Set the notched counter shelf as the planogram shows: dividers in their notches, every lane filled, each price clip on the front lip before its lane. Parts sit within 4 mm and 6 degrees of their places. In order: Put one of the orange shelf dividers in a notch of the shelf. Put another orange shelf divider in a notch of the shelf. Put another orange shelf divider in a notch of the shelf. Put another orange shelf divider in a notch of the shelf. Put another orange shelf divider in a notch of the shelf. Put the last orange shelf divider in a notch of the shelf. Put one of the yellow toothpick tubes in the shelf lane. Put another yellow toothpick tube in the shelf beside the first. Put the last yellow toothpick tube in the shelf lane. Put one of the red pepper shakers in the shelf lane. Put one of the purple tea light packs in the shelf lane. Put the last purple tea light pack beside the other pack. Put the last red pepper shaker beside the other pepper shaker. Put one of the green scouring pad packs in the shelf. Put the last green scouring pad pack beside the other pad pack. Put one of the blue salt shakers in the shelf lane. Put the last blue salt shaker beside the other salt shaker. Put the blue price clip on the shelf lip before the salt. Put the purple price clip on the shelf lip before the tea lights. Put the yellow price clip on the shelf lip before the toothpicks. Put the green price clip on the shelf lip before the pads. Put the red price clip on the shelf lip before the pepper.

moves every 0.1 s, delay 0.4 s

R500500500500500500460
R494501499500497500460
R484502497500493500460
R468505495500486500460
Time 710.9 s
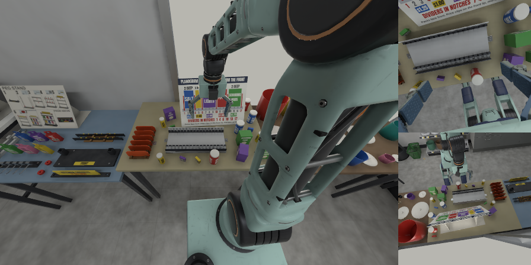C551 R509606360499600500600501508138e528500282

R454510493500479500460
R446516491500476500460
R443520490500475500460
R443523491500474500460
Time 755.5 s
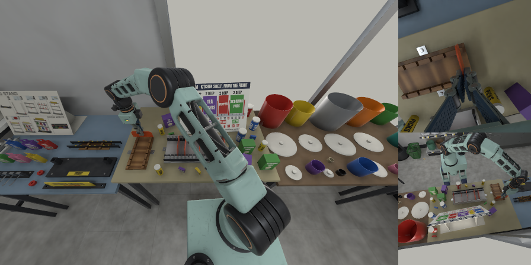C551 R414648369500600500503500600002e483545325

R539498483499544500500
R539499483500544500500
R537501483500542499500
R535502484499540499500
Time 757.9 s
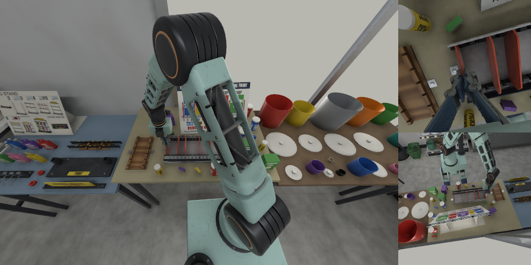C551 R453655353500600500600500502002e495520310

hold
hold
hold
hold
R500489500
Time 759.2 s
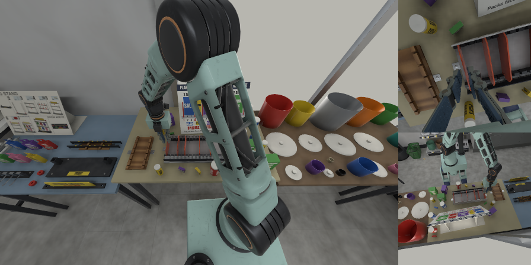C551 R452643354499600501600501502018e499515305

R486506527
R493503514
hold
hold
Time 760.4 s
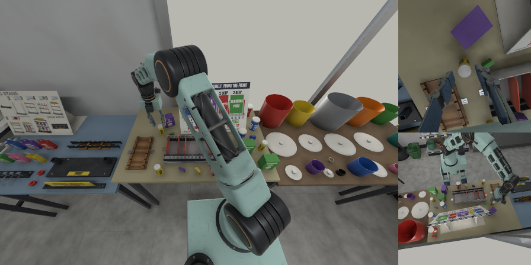C551 R437645382500600500600500502048e488536322

R500499499500500500494
R500491500
R500482500
R500472500
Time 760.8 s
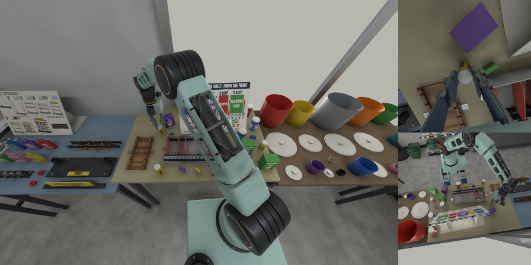C551 R437649382500600500600500502029e488537323

R503467498
R520467487
R539472475
R548480469
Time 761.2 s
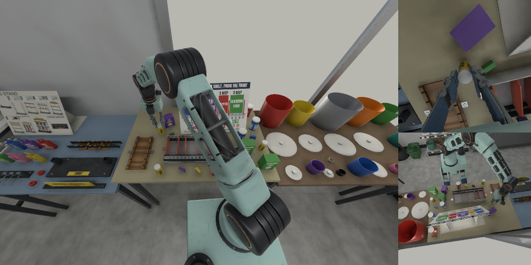C551 R438643382500600500600500502029e489534321

R549490468
R545498471
R541502473
R532503479
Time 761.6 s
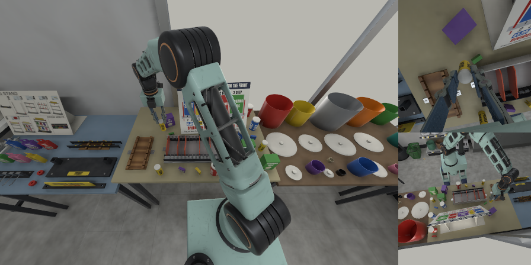C551 R446631377500600501600500502029e496523314

R521502487
R510501494
R503501498
hold
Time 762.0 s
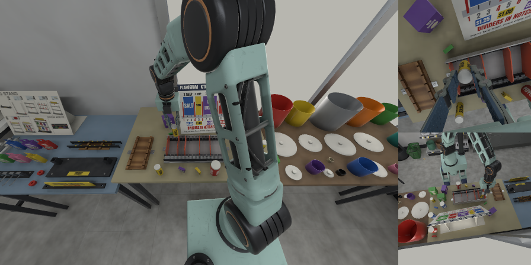C551 R466629364500600501600500502029e508511303

hold
R500509504
R500519506500500501500
R500528505
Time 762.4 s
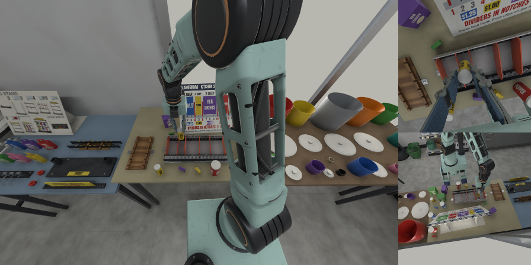C551 R472630361500600500600500502029e511508300

R500531501
R500527500
R500517500
R500508499
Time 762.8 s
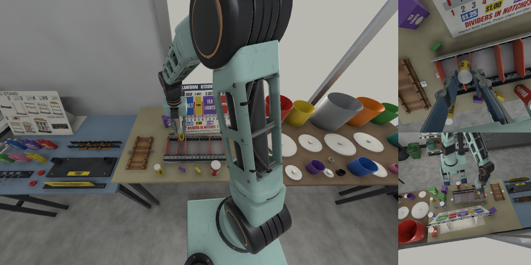C551 R472635362500600500600500502029e509511305

R500502500501500500510
R500500500500500500509
hold
R500500500500500500500
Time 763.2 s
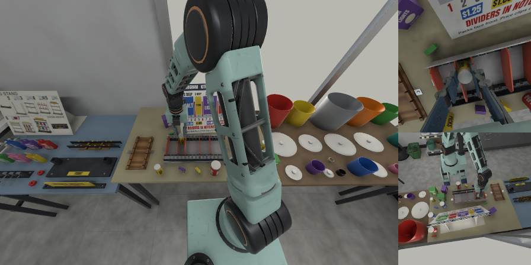C551 R472645363500600500600500502029e507514309

hold
hold
hold
R500489500
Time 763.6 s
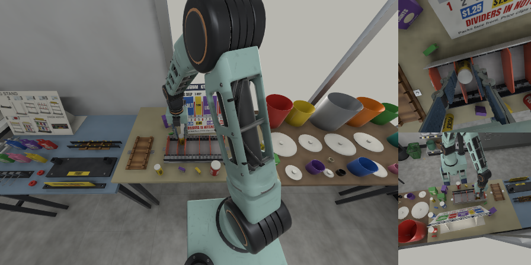C551 R472645362500600500600500502038e507514309

R500479500500500500510
R500476500
R505479499
R531482497
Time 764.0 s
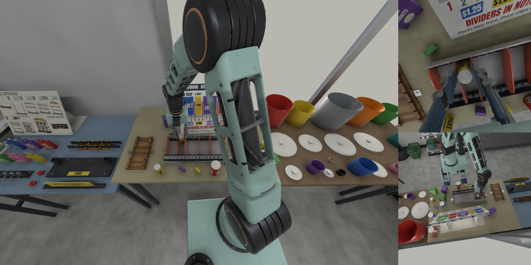C551 R472645362500600500600500502038e507514309

R558485495
R568489494
R564494494
R562498494
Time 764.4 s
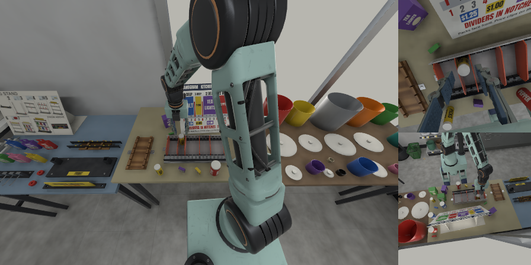C551 R474635362500600500600500502048e510511304

R563500495
R563501495
R562501494499500499500
R562502494
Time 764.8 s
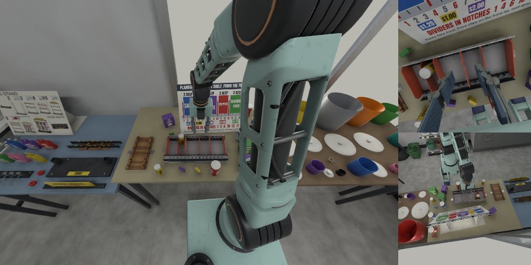C551 R502631360499600501600501502048e522504296

R561503494
R563504494
R562505495
R561506495
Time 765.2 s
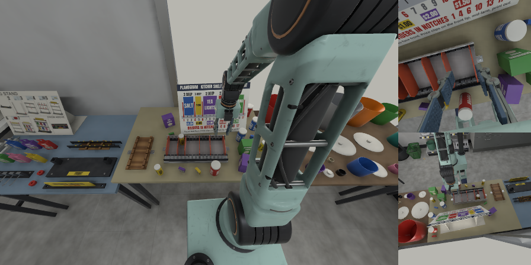C551 R530631359499600500600501502048e530503293

R562507495
R559509495
R555511495
R541511496
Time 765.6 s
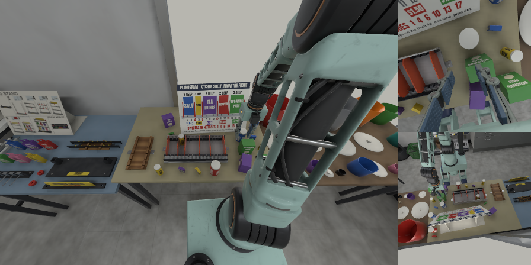C551 R558633357499600500600501502048e538503294

R526510498
R512506500
R503502500
hold
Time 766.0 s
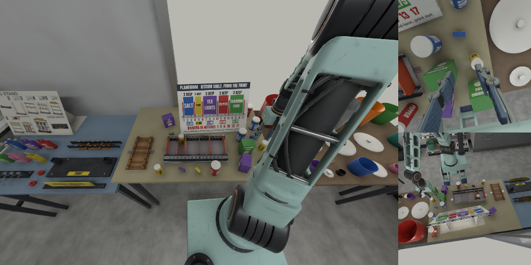C551 R582638355500600500600500502048e547507299

hold
R501509503
R503518505
R502520504
